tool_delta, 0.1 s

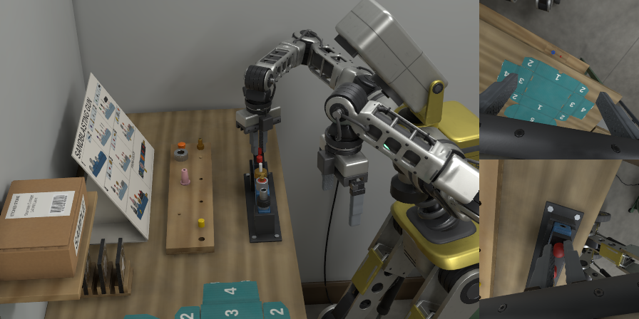R 18 1132 1789, -1 100 0, 84 1 54, 14. L 165 889 1213, 0 100 0, 32 0 -95, 110. Camera 1244, -2 55 84, 100 3 0

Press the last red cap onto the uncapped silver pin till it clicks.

R500500513498499500492 L498499500500500500500
